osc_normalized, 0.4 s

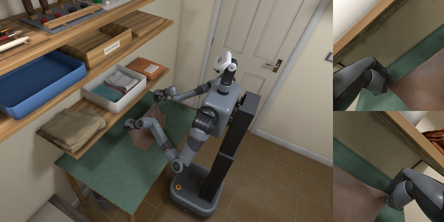R 563 -141 179, 21 -2 -98, 97 -9 21, 0, tips 16 33 123, 24 50 125, 6 49 126, -13 48 121. L 570 223 179, 20 -1 -98, -98 2 -20, 0, tips 14 -48 120, 24 -48 123, 6 -60 125, -13 -50 121. Base. Camera -58 998 1365, 29 -64 -71, -88 -47 7

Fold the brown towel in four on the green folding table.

[-0.170, 0.009, 0.228, 0.019, 0.138, 0.024, 1.00, 0.000, 0.000, 0.000, 0.000, 0.000, 0.000, 0.000, 0.000, 0.000, 0.000, 0.000, 0.000, -0.175, 0.012, 0.247, 0.017, 0.139, 0.002, 1.00, 0.000, 0.000, 0.000, 0.000, 0.000, 0.000, 0.000, 0.000, 0.000, 0.000, 0.000, 0.000, 0.000, 0.000, 0.000]
